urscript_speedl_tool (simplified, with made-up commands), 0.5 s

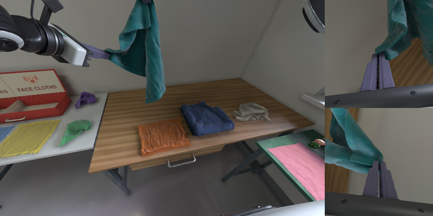R -50 -37 492, -27 57 77, -18 -82 54, 4. L -225 126 451, 24 42 88, 80 43 -42, 3. Base. Head -12 42. Camera 1369, 0 67 74, 100 0 0

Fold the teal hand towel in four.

right: speedl(in_tool([-0.058, -0.031, 0.010, -0.01, -0.06, 0.04]), a=5)
right: rq_move(252)
left: speedl(in_tool([0.069, -0.083, -0.065, 0.03, -0.30, 0.53]), a=5)
left: rq_move(244)
set_base([0.000, 0.000, 0.000])
set_head([0.00, 0.00])
